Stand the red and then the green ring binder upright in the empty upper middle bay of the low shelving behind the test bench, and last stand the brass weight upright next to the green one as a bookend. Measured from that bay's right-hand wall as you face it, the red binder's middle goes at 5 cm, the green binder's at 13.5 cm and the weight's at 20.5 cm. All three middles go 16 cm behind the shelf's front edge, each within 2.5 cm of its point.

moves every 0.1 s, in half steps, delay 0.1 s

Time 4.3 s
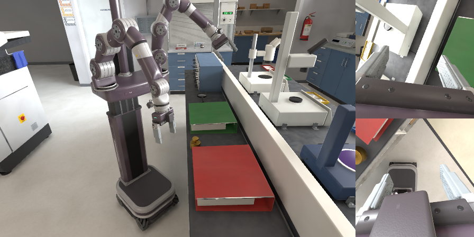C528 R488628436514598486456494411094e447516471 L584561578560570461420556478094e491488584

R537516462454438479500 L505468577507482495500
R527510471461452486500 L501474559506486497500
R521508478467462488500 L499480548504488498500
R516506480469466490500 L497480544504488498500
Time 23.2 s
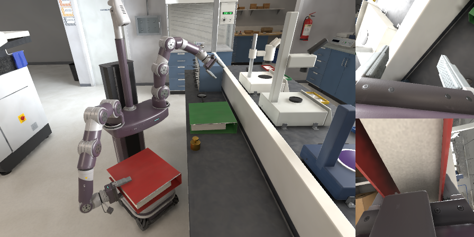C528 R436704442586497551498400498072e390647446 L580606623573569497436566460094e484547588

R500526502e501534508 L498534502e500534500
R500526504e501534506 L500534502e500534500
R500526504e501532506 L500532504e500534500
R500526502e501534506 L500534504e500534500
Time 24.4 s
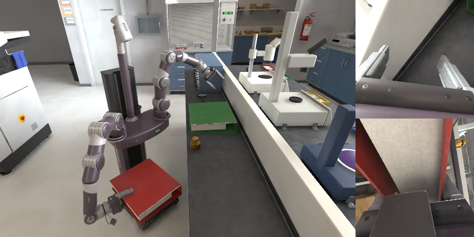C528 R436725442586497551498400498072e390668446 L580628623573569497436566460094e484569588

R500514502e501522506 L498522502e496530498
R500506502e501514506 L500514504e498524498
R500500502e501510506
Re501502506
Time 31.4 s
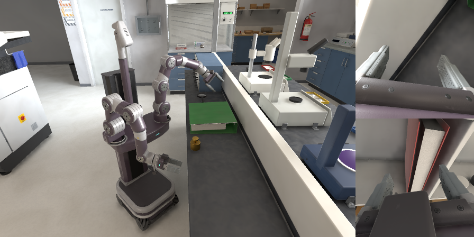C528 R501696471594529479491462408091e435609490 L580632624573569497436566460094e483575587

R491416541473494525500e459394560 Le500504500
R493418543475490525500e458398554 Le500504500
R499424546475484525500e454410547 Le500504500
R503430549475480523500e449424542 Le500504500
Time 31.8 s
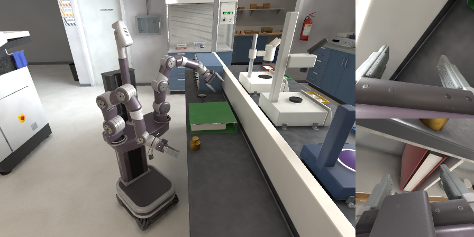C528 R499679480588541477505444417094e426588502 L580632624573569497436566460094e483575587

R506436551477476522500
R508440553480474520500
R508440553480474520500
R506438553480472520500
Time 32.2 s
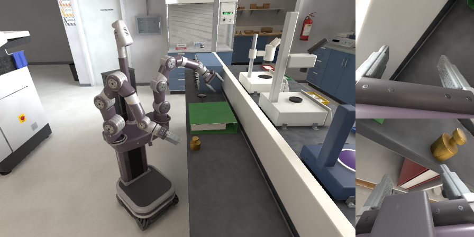C528 R500666491585551484527433430094e413578509 L580632624573569497436566460094e483576587

R506438553480470520500
R508440551480470518500
R510446551480470518500
R514452552480470518500
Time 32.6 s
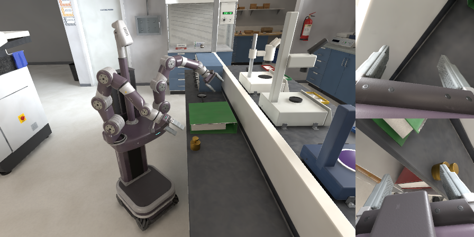C528 R501652503579561494551429452094e402574512 L580632624573569497436566460094e483576587

R522464553482470516500
R528478556484470516500e510496499 Le502492500
R534488556484468516500
R536492556484468516500
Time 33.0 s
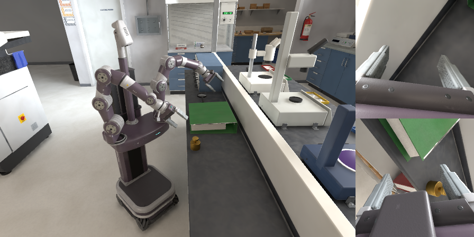C528 R506647512572569500566431472094e405573512 L580632624573569497436566460094e483575587

R536494554484468516500
R536494554484468516500
R537500550486470515500
R537508543486474513500
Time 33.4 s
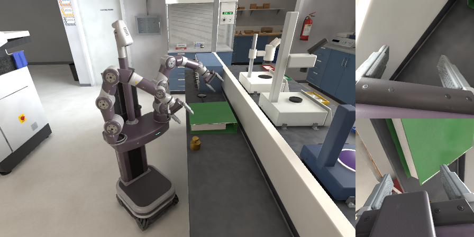C528 R514646524562578506578438497094e416574514 L580632624573569497437566460094e483575587

R536518534491480509500
R533524526493486505500
R524524515498492504500
R517518508498496502500
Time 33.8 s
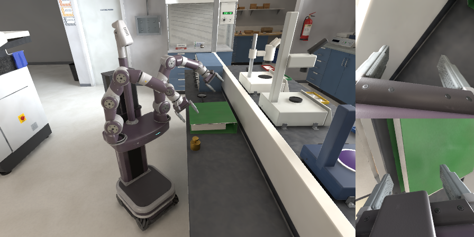C528 R521651531556582508582443512094e426577516 L580632624573569497437566460094e483575587

hold
hold
hold
hold
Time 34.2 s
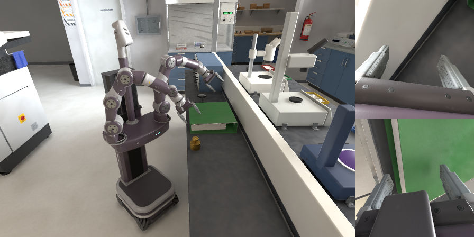C528 R523652532555583508582444513094e428577516 L580632624573569497436566460094e483575587

hold
hold
R498500498
R500502496
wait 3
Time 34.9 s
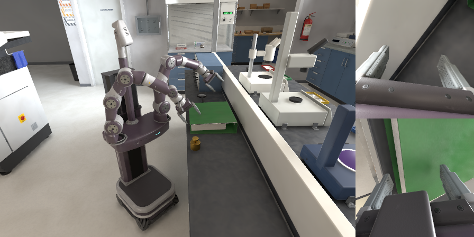C528 R523653532555583508582444513094e428578516 L580632624573569497436566460094e483575587

R500502500
R502510500
R504518498
R506524499
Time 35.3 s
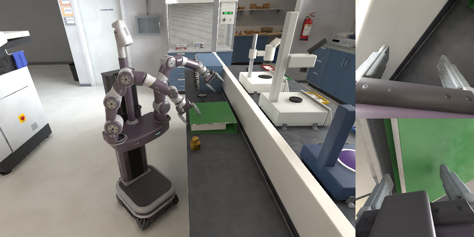C528 R524655532555583508582444513094e429578516 L580632624573569497436566460094e483575587

R502522496
R495518493
R480516484500504502500
R465516472502506504500
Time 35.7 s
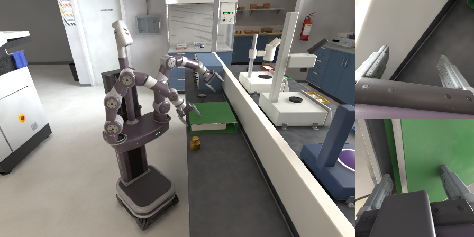C528 R524658531557582508581442513094e429579516 L580632624573569497436566460094e483575587

R450516460501508506500
R441516455501512506500
R439516453499512508500
R439514453499512508500
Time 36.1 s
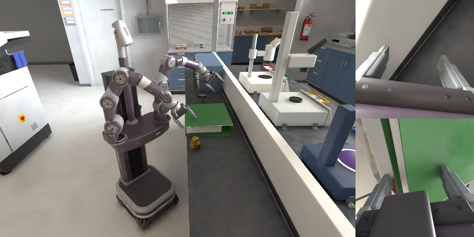C528 R514658522559581505580441507094e420576514 L580632624573569497436566460094e483575587

R439514453501512510500
R439514453501512510500
R443512455501510508500e470486495 Le500502500
R448512462501510508500e474486497
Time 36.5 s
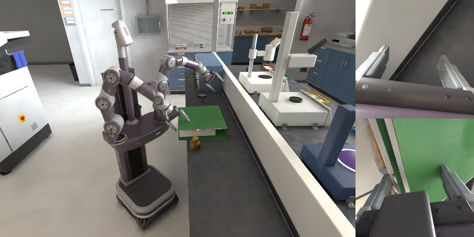C528 R503658513559581501581441501094e410573512 L580632624573569497436566460094e483575587

R461510469499508508500e486490498 Le500502500
R474510479501506508500
R485510488
hold
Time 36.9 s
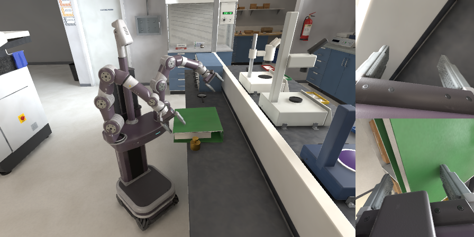C528 R498658510558581499581442499094e407572512 L580632624573569497436566460094e483575587

hold
R491504505500500498500
R490498517499496490500
R492496537500490480500
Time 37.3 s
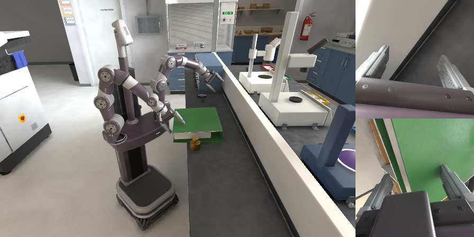C528 R497658511562579499579438500094e405572512 L580632624573569497436566460094e483575587

R496496552501486470500
R496502554502486466500
R494506552502486464500e506502503 Le500502500
R497508542502488462500e522506502
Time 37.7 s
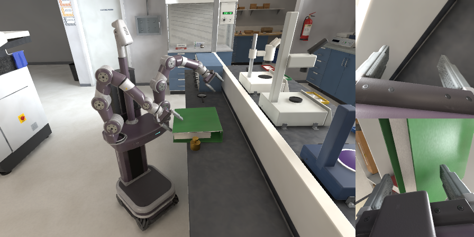C528 R496658521578562507562422506094e403573512 L580632624573569497436566460094e483575587

R503506528505492460500e542510507
R510504515505496460500
R517502506505498460500
R524502501505498460500
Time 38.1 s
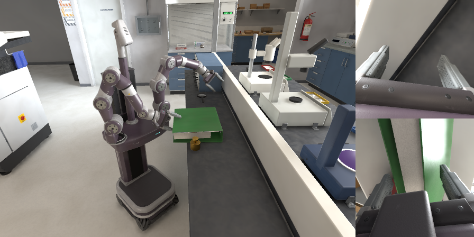C528 R499659526593534512534406505094e414576514 L580631624573569497437566460094e483576587

R528502497505500460500
R534500498505500458500
R536498498505500460500
R528498497504500468500
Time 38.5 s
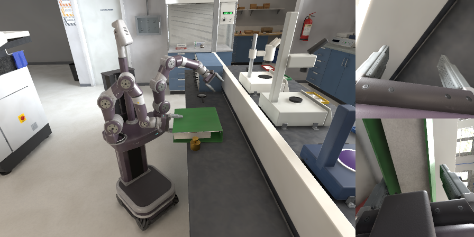C528 R506659526599510513510400501094e432587516 L580632624573569497436566460094e483576587

R519498496503500476500
R508498497502500486500
hold
hold
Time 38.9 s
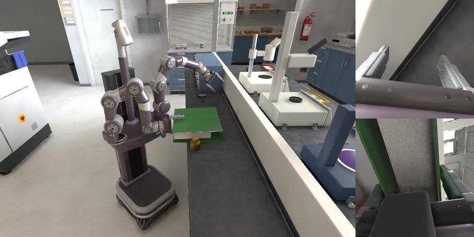C528 R508659526599498513499400500094e439593516 L580631624573569497436566460094e483576587

R500498500498500500460
R500498500500500500460
R498500500500500500460
R498498500500500500490
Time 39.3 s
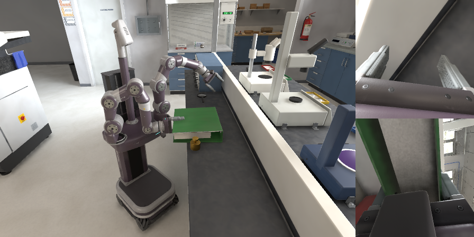C528 R508659526599499513498400500072e439593516 L580632624573569497436566460094e483576587

R498498500500500500490
R498498500500500500490
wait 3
R500498498
hold
hold
R500488498500500498500
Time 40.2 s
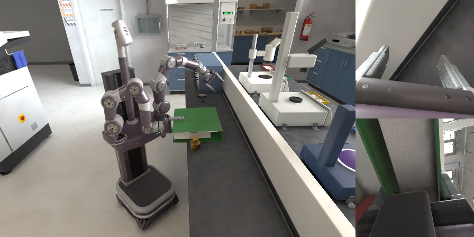C528 R508659526599499513499400500072e439593516 L580632624573569497436566460094e483576587

R500476498500500496500
R498452496501502492500
R497430494500502486500
R495410491500500482500
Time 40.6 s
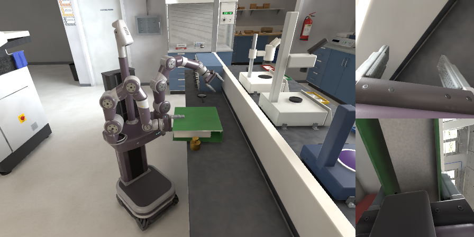C528 R508653525599500512500400500072e431587515 L580632624573569497436566460094e483576587

R494400483e445454486 Le502502500
R486408464
R480426443499500488500
R471454420499500490500
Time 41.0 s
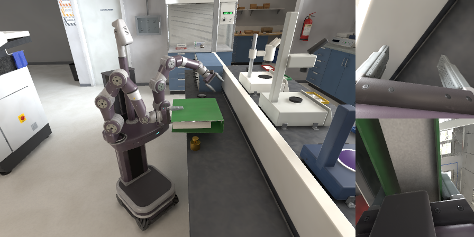C528 R506637519599499516499400500072e416577511 L580632624573569497436566460094e483576587

R465472403499500490500
R462484395501502490500
R458488393501502490500
R451490398
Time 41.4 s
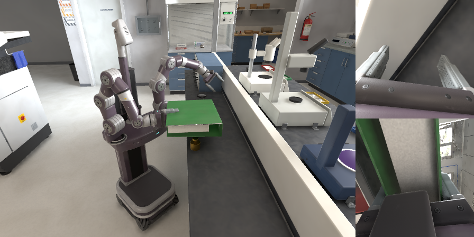C528 R498634498598499520499400501072e411575505 L580632624573569497436566460094e483576587

R443492403501504490500
R430494411
R421494419
R416498426
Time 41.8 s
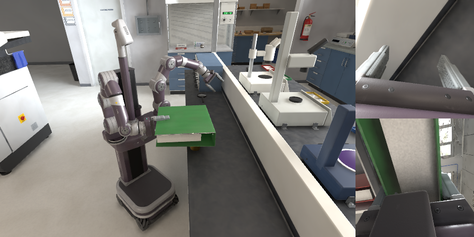C528 R483634479598499520499400501072e408576498 L580632624573569497436566460094e483576587

R415500430501504490500
R412504438
R407508447
R404516459503506492500
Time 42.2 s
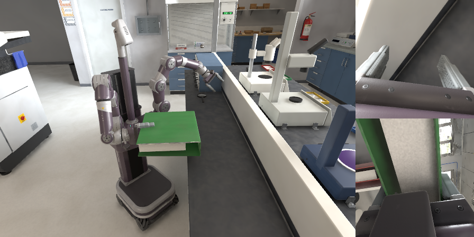C528 R464637465598499520499400501072e402579488 L580632624573569497436566460094e483576587

R407526469
R422540479
R439556485501502490500
R463578492
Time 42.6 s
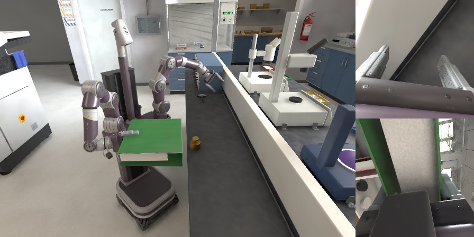C528 R446647459598501518501400501072e394585478 L580631624573569497436566460094e483576587

R480594498
R494604503503500492500
R498608504e478606409
R499608506503498492500e480614413
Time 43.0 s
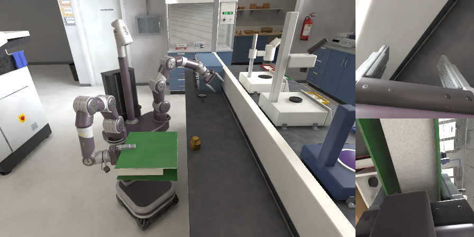C528 R443669459598501519501400501072e388601461 L580631624573569497436566460094e483576587

R499608506503496492500
R501606508503494492500
R501604508503494492500
R501598508503494494500
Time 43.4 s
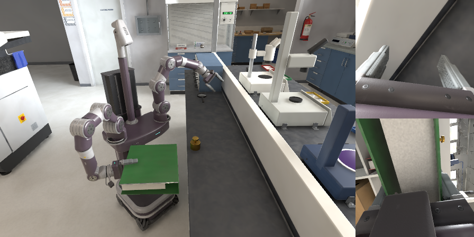C528 R443693460597501523501400500072e386625448 L580631624573569497436566460094e483576587

R501586508501494494500
R501560508
R501536506501498492500
R500512502
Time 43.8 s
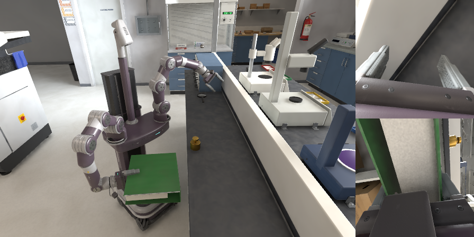C528 R443709461596502526502400500072e386639445 L580631623573569497436566460094e483576587

R500498502
hold
hold
R499502506501494492500
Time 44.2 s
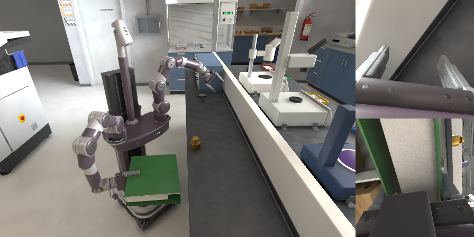C528 R443710461596502527502400500072e386640444 L580631624573569497436566460094e483576587

R499514510501486492500
R498530516501478492500
R499542522501472492500
R501550528503468492500
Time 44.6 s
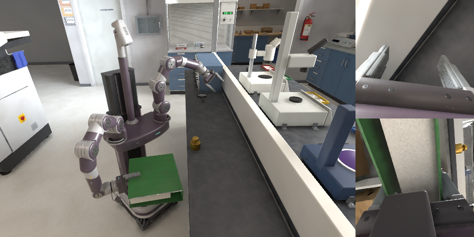C528 R443717464590502543502400500072e390648442 L580631624573569497436566460094e483576587

R503550530503466494500
R504548535502466496500
R510544535504468496500
R526540541507472495500
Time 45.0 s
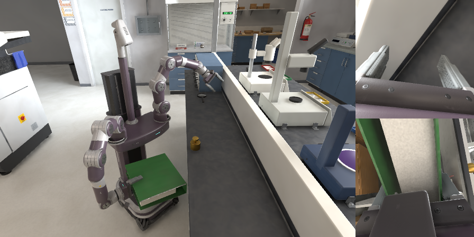C528 R443729471575503566504400500072e399659440 L580631624573569497436566460094e483576587

R541536549507478495500
R558530559506482497500
R573524563506486497500
R583518566509490495500
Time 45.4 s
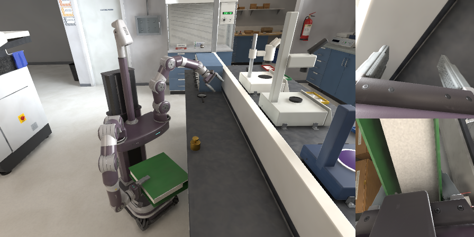C528 R455737482564503577506400499072e416667444 L580631624573569498437566460094e483576587

R587514564509492495500
R589506565508494497500
R591500563506494499500
R592496559506496499500
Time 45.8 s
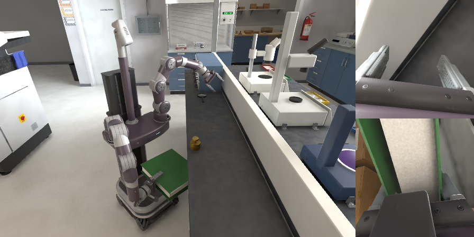C528 R474741497561503580509400498072e436671453 L580632624573569498436566460094e483576587

R592494557506496497500
R594492557506498497500
R594490557506498497500
R589488550508502497500
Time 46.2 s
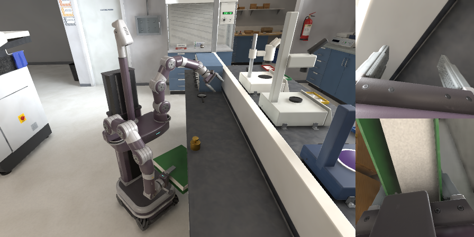C528 R494742510560505580512401497072e453671467 L580632624573569498436566460094e483576587

R582484542510508499500
R573478528514516502500
R564472517518524502500
R561468509520528500500
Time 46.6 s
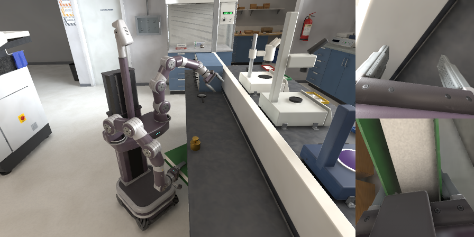C528 R510740518569504572517402488072e462670479 L580632624573569497436566460094e483576587

R560466503522530502500
R555464496524528503500
R544462489526526503500
R535460478528524503500
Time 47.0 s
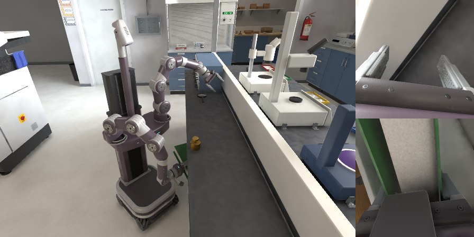C528 R521735518583500556520407470072e466667487 L580632624573569497436566460094e483576587

R525460473532522504500
R522462468532520502500
R520464466532520502500
R518468464532522502500
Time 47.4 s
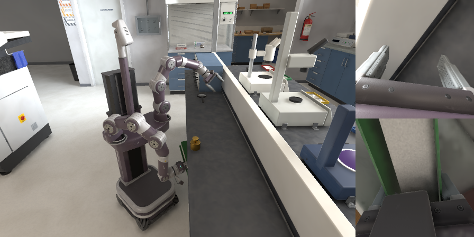C528 R527729512591495541520418446072e468663489 L580632624573569497436566460094e483576587

R516470462532522500500
R516472462532518500500
R517474460532516502500
R517476458532518500500
